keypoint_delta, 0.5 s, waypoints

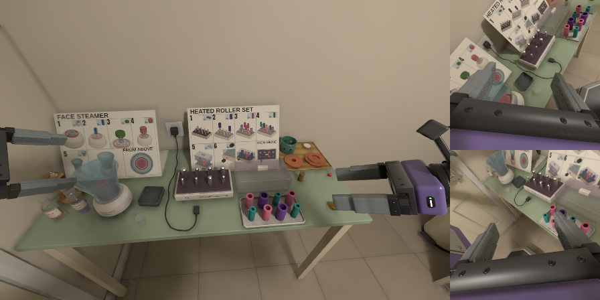R 235 281 224, -77 52 37, 53 20 82, 94. L -332 244 261, 52 57 64, 47 43 -77, 94. Base. Camera 619, 0 64 77, 100 0 0

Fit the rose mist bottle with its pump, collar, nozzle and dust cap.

R500500500 L440547521399560500510507494 B500500500
